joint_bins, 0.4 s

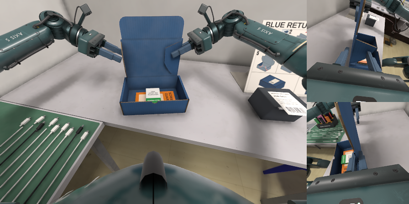R joints 93 35 -84 64 -33 73 -70, 568 -82 178, -7 89 -45, 100 8 0, 7. L joints 91 47 -79 77 -37 70 -63, 543 126 180, 0 -89 -46, -100 -2 3, 52. Torso joints 235. Base. Head 0 45. Camera 111 0 365, 71 0 -71, 0 -100 0

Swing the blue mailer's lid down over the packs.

113 171 140 209 102 66 92 0 162 153 125 165 102 146 167 165 128 128 128 128 128 128
